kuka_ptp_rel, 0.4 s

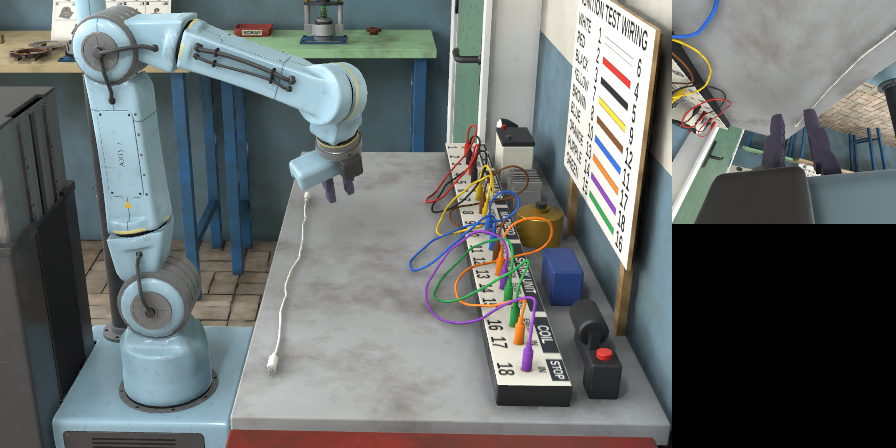R joints 1 -10 -8 117 1 88 18, 362 30 112, 8 44 -89, -86 -42 -29, 21. Torso joints 276. Base. Camera 412 -1302 597, -5 92 -38, 100 4 -1

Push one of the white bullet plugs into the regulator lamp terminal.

PTP_REL {A1 -2.21, A2 -2.70, A3 8.44, A4 7.28, A5 13.66, A6 -5.44, A7 18.41}
